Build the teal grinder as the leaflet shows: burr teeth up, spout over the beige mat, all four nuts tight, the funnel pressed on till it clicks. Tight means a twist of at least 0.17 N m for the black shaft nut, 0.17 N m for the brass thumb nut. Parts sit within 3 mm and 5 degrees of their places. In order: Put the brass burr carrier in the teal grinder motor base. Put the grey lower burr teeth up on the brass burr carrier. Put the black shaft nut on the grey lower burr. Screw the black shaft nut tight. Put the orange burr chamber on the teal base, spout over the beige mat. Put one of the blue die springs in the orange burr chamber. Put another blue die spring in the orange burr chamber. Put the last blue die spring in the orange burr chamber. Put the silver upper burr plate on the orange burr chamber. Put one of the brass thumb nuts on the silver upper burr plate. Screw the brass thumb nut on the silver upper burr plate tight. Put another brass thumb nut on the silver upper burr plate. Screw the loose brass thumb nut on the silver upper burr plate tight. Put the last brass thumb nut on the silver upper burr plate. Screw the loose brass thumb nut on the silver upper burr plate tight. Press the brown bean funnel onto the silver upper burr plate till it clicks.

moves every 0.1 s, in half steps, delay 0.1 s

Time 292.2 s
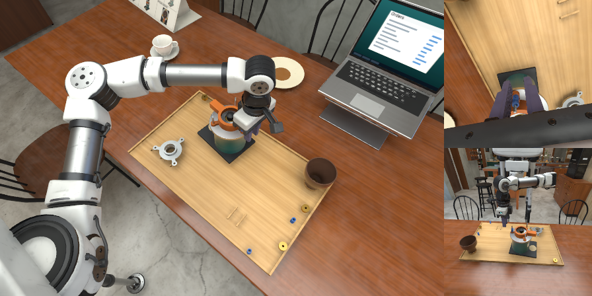C560 R518661345500600501430500429020e428606347

R497546394
R495548395499498501500
R495548395
R495546395
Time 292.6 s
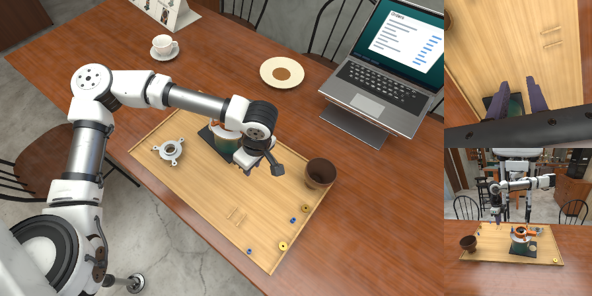C560 R517670323499600501431500428028e432607347

R495546395
R497546397499498499500
R497546397
R497546397500498500500
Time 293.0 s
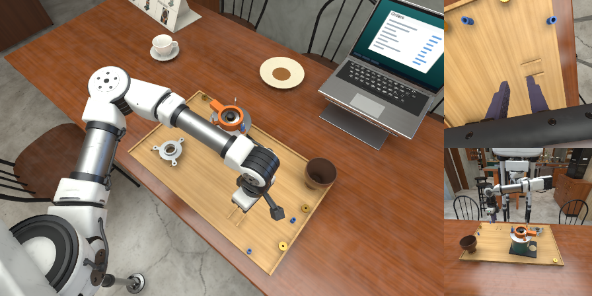C560 R517680301500600500432500427028e442610347

R497544402
R497538411
R498530432
R498520455
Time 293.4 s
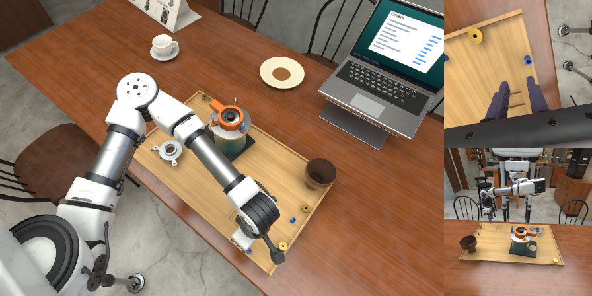C560 R516689281500600501432500427028e456613344

R499510476
hold
hold
hold
